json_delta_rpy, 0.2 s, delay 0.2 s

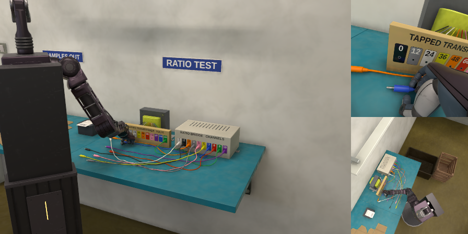R 357 -483 0, 42 13 -90, 34 -94 2, 9, tips 14 24 90, 14 55 91, 5 36 62, -8 34 55, -17 33 50. Base. Camera -1385 -18 724, 87 -40 -30, -42 -91 0

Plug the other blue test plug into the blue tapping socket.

{"arm": {"position": {"x": -0.4, "y": 0.3, "z": -0.4}, "rotation": {"roll": -0.5, "pitch": 0.1, "yaw": 0.6}}}
